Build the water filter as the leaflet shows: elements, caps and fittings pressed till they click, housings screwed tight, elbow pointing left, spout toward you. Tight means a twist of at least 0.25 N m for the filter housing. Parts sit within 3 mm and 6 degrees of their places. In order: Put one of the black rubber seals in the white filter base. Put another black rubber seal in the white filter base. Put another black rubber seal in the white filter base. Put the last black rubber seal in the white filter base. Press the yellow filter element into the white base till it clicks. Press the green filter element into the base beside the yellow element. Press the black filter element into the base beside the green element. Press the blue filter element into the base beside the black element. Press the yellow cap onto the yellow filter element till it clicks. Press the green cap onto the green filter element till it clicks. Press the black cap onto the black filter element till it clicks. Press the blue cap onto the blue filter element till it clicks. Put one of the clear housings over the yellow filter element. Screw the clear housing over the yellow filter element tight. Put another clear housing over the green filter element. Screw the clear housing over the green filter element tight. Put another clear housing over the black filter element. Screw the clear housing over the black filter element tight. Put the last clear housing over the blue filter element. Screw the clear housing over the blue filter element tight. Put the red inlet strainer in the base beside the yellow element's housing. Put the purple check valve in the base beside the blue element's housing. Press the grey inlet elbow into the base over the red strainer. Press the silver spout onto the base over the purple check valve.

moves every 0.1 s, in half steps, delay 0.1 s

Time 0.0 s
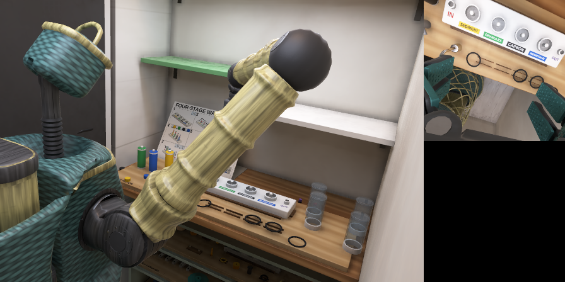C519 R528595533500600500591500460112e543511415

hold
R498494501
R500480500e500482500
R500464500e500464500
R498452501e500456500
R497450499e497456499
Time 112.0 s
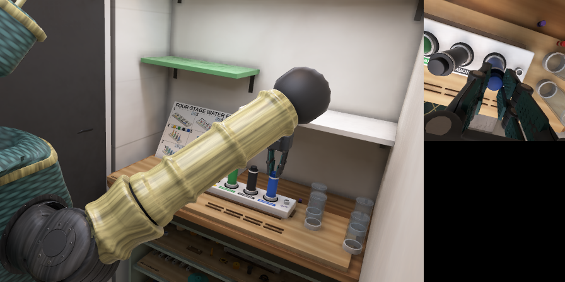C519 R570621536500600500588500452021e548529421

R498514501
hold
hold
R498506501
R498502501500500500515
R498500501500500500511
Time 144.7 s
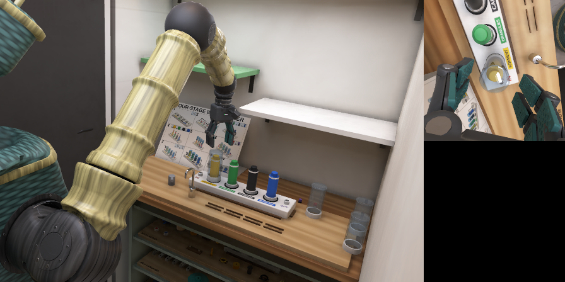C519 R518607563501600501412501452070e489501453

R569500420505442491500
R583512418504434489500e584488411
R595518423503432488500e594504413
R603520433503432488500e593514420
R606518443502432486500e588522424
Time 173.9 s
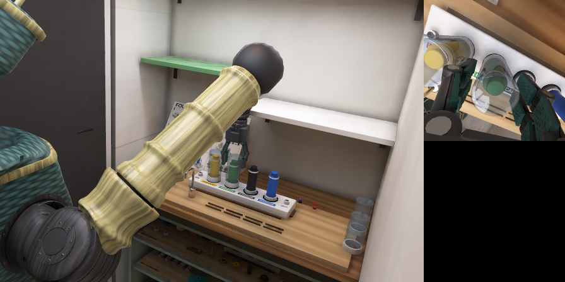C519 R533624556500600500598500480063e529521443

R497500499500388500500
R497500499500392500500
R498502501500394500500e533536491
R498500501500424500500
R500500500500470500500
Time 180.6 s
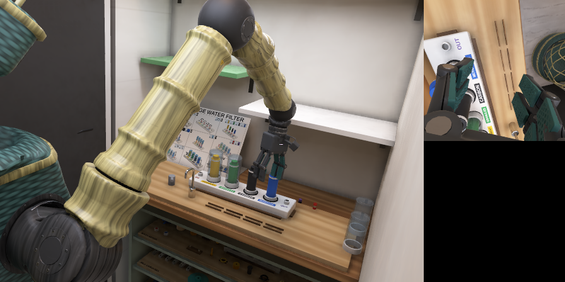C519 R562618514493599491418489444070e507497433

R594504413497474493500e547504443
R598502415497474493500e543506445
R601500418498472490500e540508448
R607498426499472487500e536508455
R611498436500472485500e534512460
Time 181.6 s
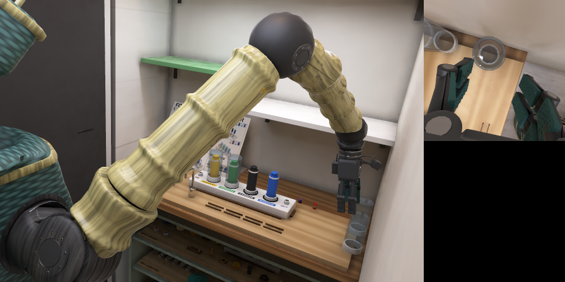C519 R618620480516598490451499413070e532505409

R536510507
hold
R503498503
hold
hold
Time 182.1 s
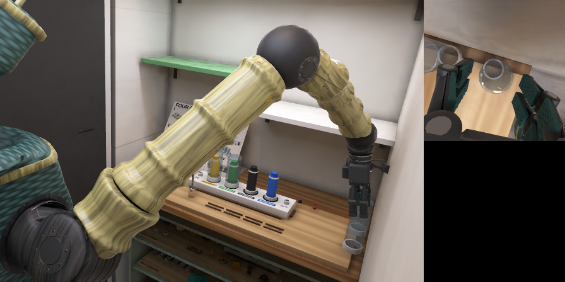C519 R625622480518598490452500412070e536510412

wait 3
R498498501
hold
R498498501
hold
hold
R499506498
R500518496
R501532493
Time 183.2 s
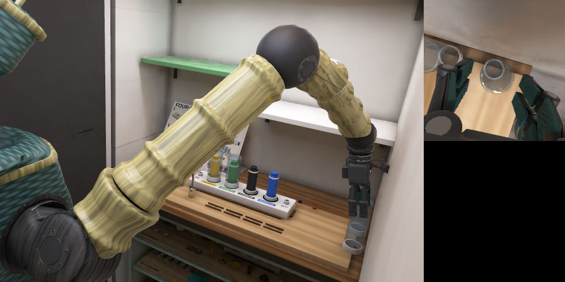C519 R625623480518598490452500412070e536510412

R505542491
R506542493e518518501
R505534496
R501522497
R500512500
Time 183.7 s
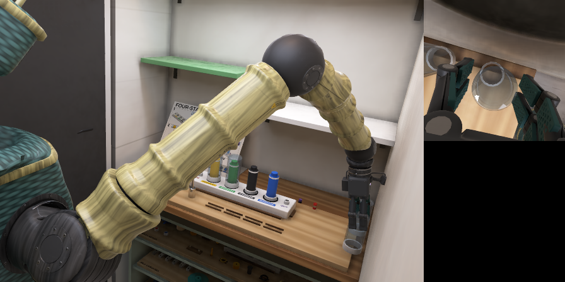C519 R627633479518598490452500412070e540514413

hold
hold
R497498499500500500476
hold
hold
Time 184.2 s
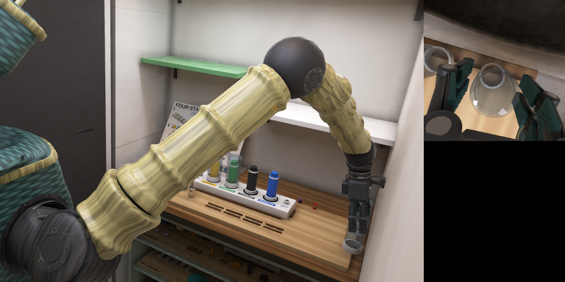C519 R627635478518598490452500412070e540514413

hold
R500498500
R496484502
R493466503
R484436508500498500500
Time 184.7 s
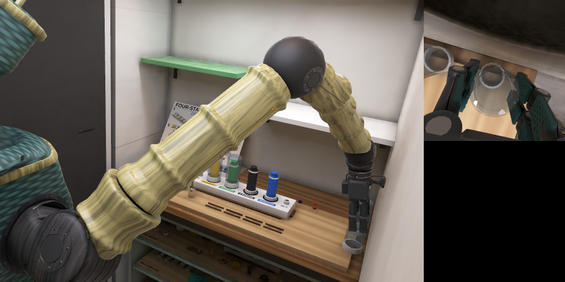C519 R627634479518598490452500412054e540514413

R479418512e474468481
R484440508500498500500e482478484
hold
hold
hold
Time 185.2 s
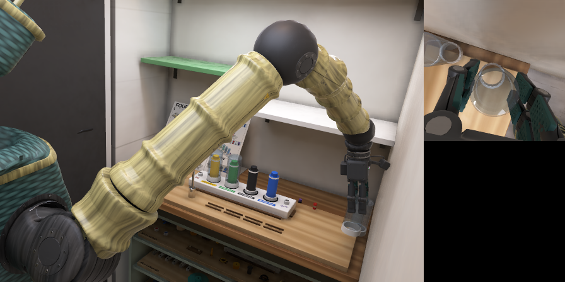C519 R623620480518598490454500411054e535508410

hold
hold
R498496501
R498498501
hold
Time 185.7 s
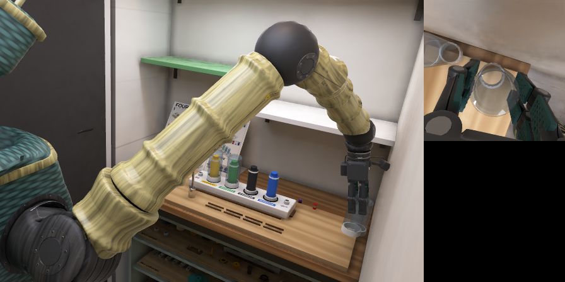C519 R624620480518598490453500411054e535508410

hold
hold
hold
R471462522501486502500
R441430549500470504500
R417426569500458504500e474472486
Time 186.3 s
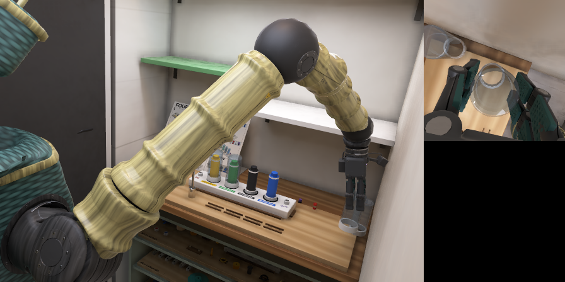C519 R620616484518598492460500408054e534507409

R409446579500448504500e485482487
R409462584500442504500e491490491
R411470585501442506500e494494496
R410470586503442505500e496498500
R405466586503442503500e497498503
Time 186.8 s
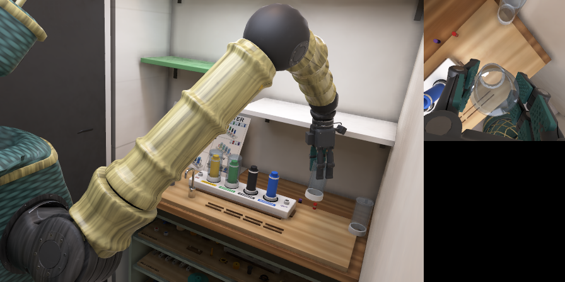C519 R596603506516599500509499400054e529501408

R405466586503442501500e497500508
R408466587503440501500e498504514
R408470587504440498500e499506518
R408470587504442498500e499506522
R410470581503444497500e497506528
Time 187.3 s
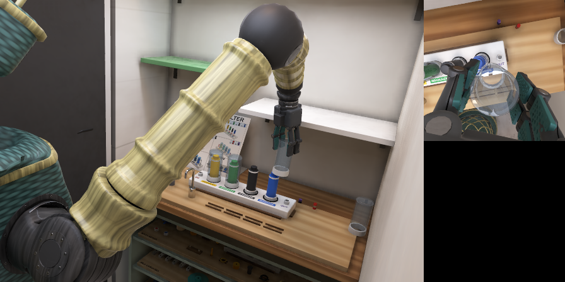C519 R571594529513599510561500421054e527502411

R413476580505446496500
R431490565505456496500
R449504548504468498500
R472516526502482499500
R492520510502492499500
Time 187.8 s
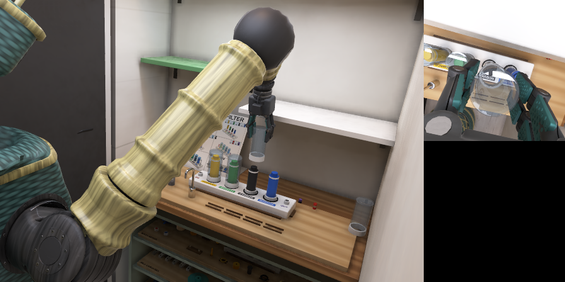C519 R552591546510598517587500451054e525503419

R496512502
hold
hold
R500500500
hold
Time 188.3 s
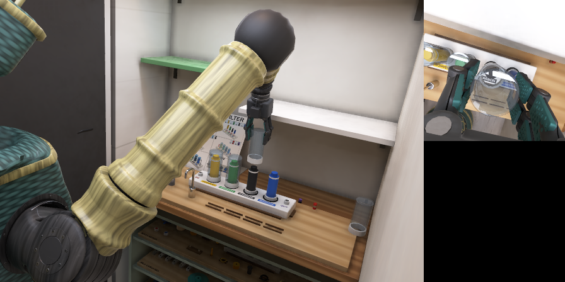C519 R551593546510598518588500452054e526504420

hold
R500500500
R502502499
hold
R500500500
hold
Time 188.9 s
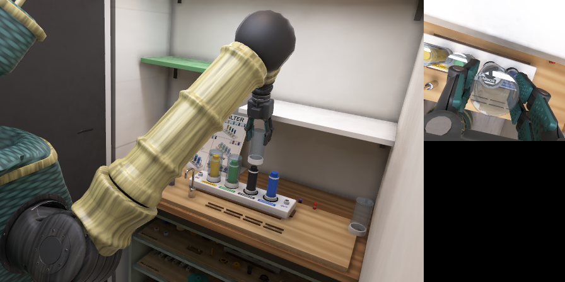C519 R552594546510598518588500452054e526504420

hold
R497508499
R497520497
R497526499
R500530500e512512503
R500546500
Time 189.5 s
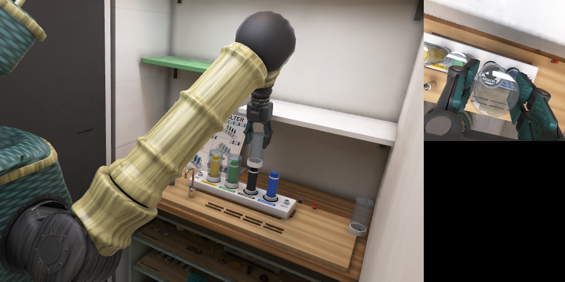C519 R552598546510598518588500452054e526505421

R500564500
R498574501
R498572501
R499560498
R499546498e513518509
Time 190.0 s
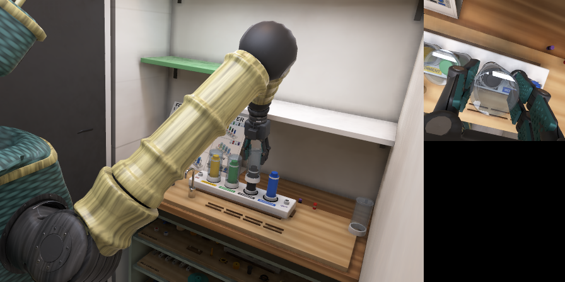C519 R552615546510598518588500452054e529509425

R500530500e511514506
R500518500e504506505
R497508499e502502504
R497502499500500500500e499500503
hold
